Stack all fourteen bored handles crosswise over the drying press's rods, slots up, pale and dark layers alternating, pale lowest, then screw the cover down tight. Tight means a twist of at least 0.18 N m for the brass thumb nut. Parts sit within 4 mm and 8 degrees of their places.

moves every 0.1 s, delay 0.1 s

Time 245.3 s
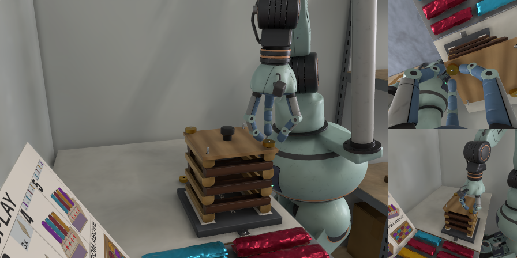C519 R541559422500600500414500551035t500474646i522513646m479513646e558448492

R500499500500464500500
R500499500500465499500
R500499500500465499500
R500499500500464500500
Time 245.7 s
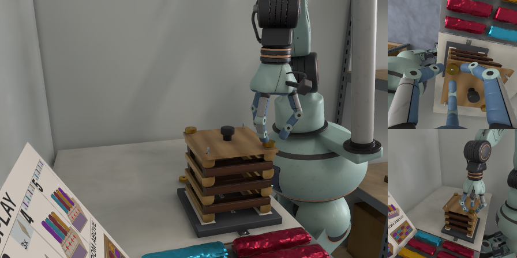C519 R541558422500600500400500500037t500473647i523513646m477514646e558448492

R500499500500464500500
R500500500500465500500
R500500500500464500500
R500499500500464500500
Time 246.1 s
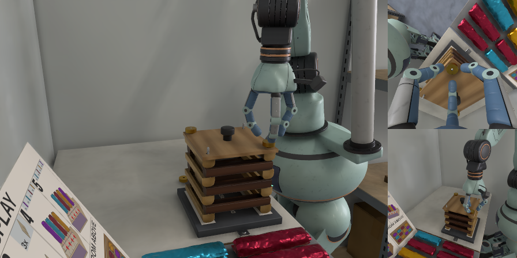C519 R541558422500600500414499449037t500473647i523513646m477514646e558448493

R500499500500465500500
R500500500500465500500
R500500500500464499500
R500500500500465499500
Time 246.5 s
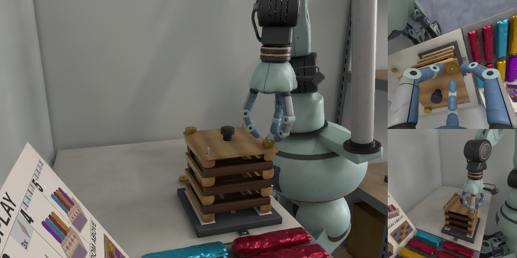C519 R541558422499600499453499412037t500473647i523513646m477514646e559448493

R500500500500464500500
R500500500500464500500
R500500500500465500500
R500501500500464500500
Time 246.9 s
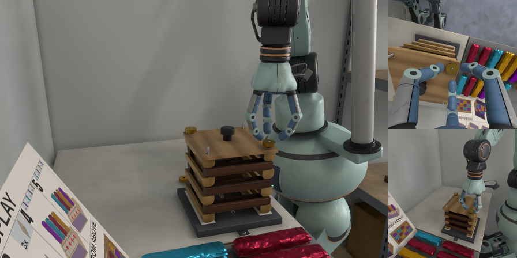C519 R541558422500600500505500400037t500473647i523513646m477514646e559448493

R500501500500464500500
R500501500500465500500
R500501500500465500500
R500501500500464500500
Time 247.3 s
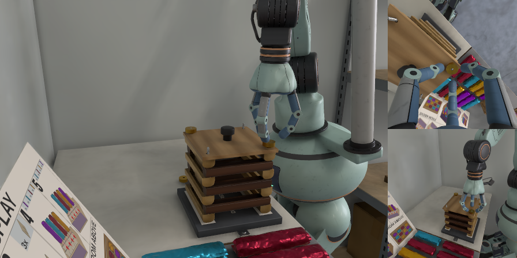C519 R540558422500600500555500417037t500473647i523513646m477514646e558448493

R500501500500464500500
R500500500500465500500
R500500500500465500500
R500501500500464500500
